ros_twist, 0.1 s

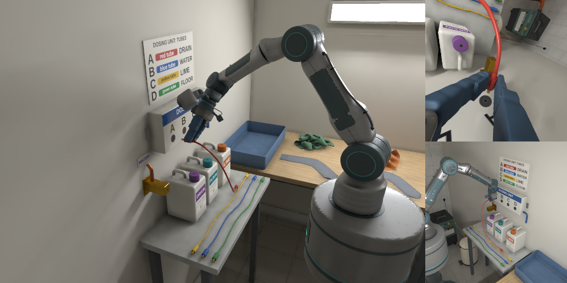R 664 20 1201, 27 55 -79, -2 82 57, 14. Base. Camera 82 971 1712, 40 -81 -43, -90 -44 -1

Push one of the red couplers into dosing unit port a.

twist: {linear: {x: 0.004, y: -0.003, z: 0.002}, angular: {x: 0.00, y: 0.00, z: 0.00}}
gripper: {position: 0.000}
cmd_vel: {linear: {x: 0.000, y: 0.000}, angular: {z: 0.00}}
